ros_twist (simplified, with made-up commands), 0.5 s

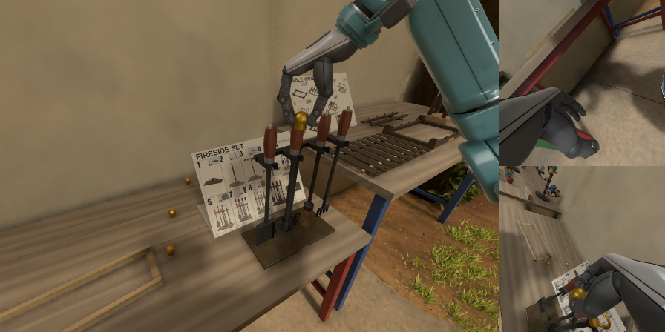R 573 -211 1084, 0 0 -100, 72 70 0, 19, tips 15 27 124, 22 61 125, 4 62 125. L 95 419 483, 0 0 -100, -100 0 0, 49, tips 15 -15 124, 21 -79 126, 4 -79 125. Base. Head -15 31. Camera 242 -24 1199, 83 -23 -51, -26 -96 0

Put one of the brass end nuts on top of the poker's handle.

right_twist: {linear: {x: 0.121, y: -0.058, z: 0.046}, angular: {x: 0.00, y: -0.01, z: -0.01}}
right_gripper: {position: 0.004}
right_thumb: {thumb_x: 0.000, thumb_y: 0.000, thumb_z: 0.000}
right_index: {index_x: 0.000, index_y: 0.000, index_z: 0.000}
right_middle: {middle_x: 0.000, middle_y: 0.000, middle_z: 0.000}
left_twist: {linear: {x: 0.000, y: 0.000, z: 0.000}, angular: {x: 0.00, y: 0.00, z: 0.00}}
left_gripper: {position: 0.049}
left_thumb: {thumb_x: 0.000, thumb_y: 0.000, thumb_z: 0.000}
left_index: {index_x: 0.000, index_y: 0.000, index_z: 0.000}
left_middle: {middle_x: 0.000, middle_y: 0.000, middle_z: 0.000}
cmd_vel: {linear: {x: 0.000, y: 0.000}, angular: {z: 0.000}}
head: {pan: 0.00, tilt: 0.00}
